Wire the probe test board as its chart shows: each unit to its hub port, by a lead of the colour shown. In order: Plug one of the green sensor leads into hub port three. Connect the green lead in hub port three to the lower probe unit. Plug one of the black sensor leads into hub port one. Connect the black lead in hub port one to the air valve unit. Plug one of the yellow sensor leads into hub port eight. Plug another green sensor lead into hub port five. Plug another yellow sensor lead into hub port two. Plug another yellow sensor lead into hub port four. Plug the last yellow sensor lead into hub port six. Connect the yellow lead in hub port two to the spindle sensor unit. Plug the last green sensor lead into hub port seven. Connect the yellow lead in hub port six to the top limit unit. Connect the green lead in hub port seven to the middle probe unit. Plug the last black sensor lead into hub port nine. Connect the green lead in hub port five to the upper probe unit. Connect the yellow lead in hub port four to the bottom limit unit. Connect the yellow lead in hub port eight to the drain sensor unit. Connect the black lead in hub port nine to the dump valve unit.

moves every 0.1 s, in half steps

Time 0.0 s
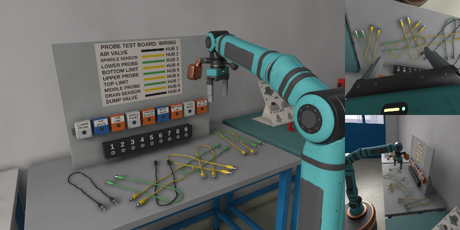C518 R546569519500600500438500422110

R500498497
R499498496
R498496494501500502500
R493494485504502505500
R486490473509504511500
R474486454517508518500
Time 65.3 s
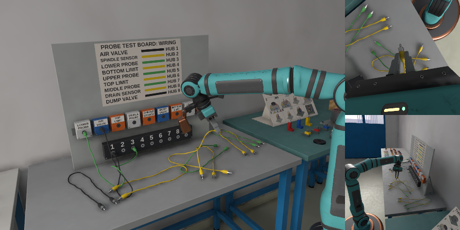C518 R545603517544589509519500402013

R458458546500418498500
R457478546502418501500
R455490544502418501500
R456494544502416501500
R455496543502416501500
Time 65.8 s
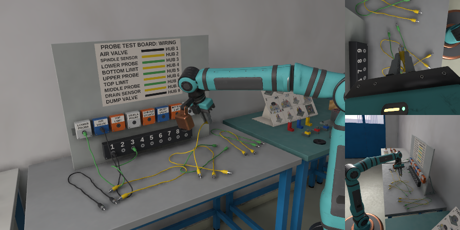C518 R535597527532589532572500430013

R454500542501418501500
R453508540501418502500
R453518541500418500500
R452540540500418500500
R450564542501420502500
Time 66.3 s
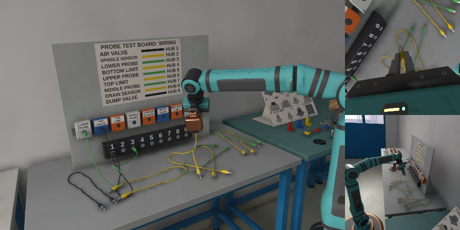C518 R525600536508589545599499483013

R448586547500424502500
R448598552500428502500
R446598558500436502500
R449594562500444502500
R455582559500460502500
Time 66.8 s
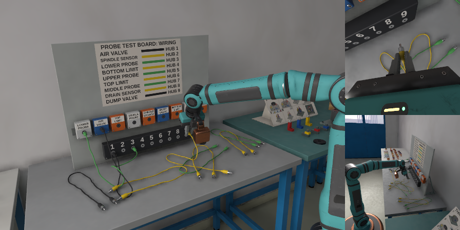C518 R514618546487589543595499530013

R464568553499472502500
R475550542
R484534532
R492520518500498500500
R496510509
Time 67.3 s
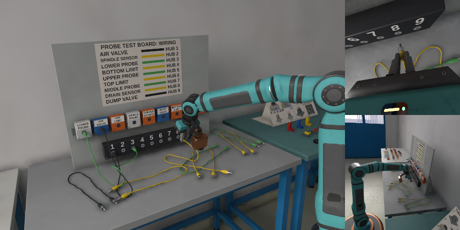C518 R508631556479589540589500545013

hold
hold
R502498501
hold
hold
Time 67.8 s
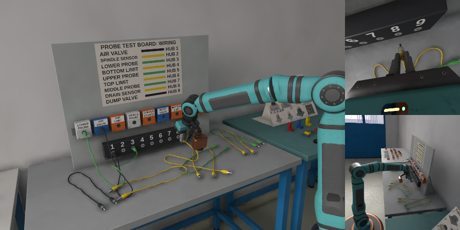C518 R507631557480589540589500546013

hold
R498498504
R495496511
R491498520
R490496526
R490498526
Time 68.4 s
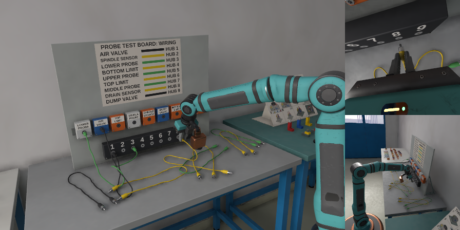C518 R506631560480589540589500546013

R490496522
R492496516
R495496511502500501500
hold
hold
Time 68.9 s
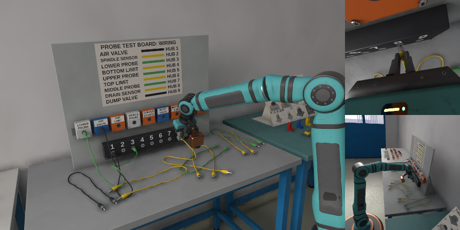C518 R504631563480589540589500546013

hold
R497498507
R495498511
R493498514
R495498515
